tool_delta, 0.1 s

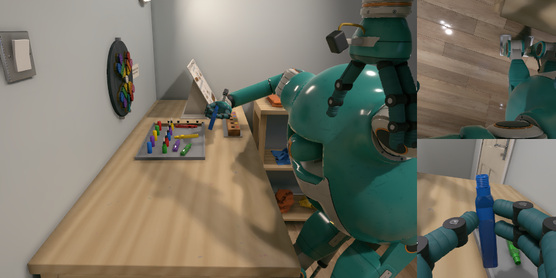R 26 319 1121, -29 0 -96, -93 -26 28, 12, tips 0 -15 145, 12 13 146, -12 14 146. L 238 132 433, 0 100 0, -25 0 97, 126, tips 0 75 145, 12 -74 147, -12 -74 147. Base. Camera 441, 0 35 94, 100 0 0

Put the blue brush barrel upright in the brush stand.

R501512454472495507488t500514493i500487495m500488495 L500500500 B500500500
